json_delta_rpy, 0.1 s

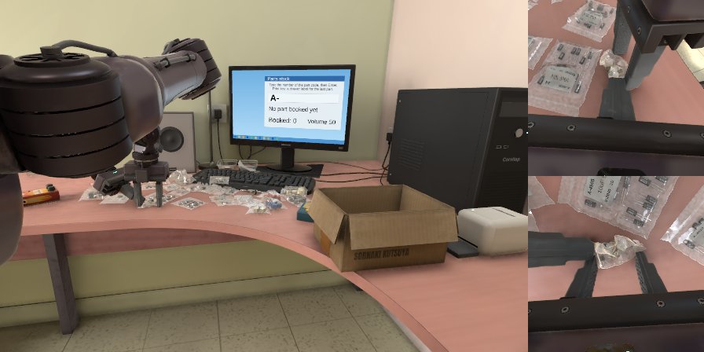R 605 -136 15, 6 3 -100, -5 -100 -3, 46. L 631 -100 15, -29 -79 -55, -94 34 1, 0. Camera -236 -384 321, 96 -10 -26, -10 -99 1

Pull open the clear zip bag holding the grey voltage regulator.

{"right": {"position": {"x": 0.4, "y": -0.4, "z": -0.8}, "rotation": {"roll": 0.2, "pitch": 0.2, "yaw": 0.0}, "grip": 0.36}}
